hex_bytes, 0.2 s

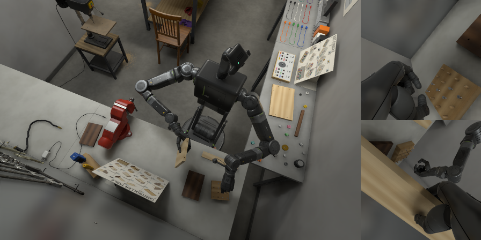R 0 1122 283, -16 -1 -99, 95 28 -15, 9, tips 13 40 123, 23 64 125, 5 63 125, -12 62 121, -26 61 109. L 280 1261 86, 20 96 -19, 39 10 92, 5, tips 17 -33 106, 18 -61 107, 6 -44 74, -10 -40 66, -22 -39 59. Base. Camera 1380, -1 91 41, 100 1 0

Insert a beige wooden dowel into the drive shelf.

83B81480682980D81EFFF800800800800800800800800800800800800800800800800800800800800800F28800800800800800800800800800800800800800800800800800800
